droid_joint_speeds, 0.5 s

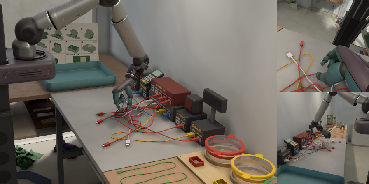R joints 16 64 12 87 146 -73 27, 425 -155 93, -2 -41 -91, -100 5 0, 11, tips 15 29 125, 15 66 125, 6 43 74, -10 40 66, -21 39 60. Torso joints 811. Base. Camera -230 -1652 799, 41 84 -36, 91 -42 4

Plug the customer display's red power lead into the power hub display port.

[0.52, 0.10, 0.30, 0.00, 0.02, -0.08, 0.43, 0.89, 0.000, 0.000, 0.000, 0.000, 0.000, 0.000, 0.000, 0.000, 0.000, 0.000, 0.000, 0.000, 0.000, 0.000, 0.000, 0.001, 0.000, 0.000, 0.000]
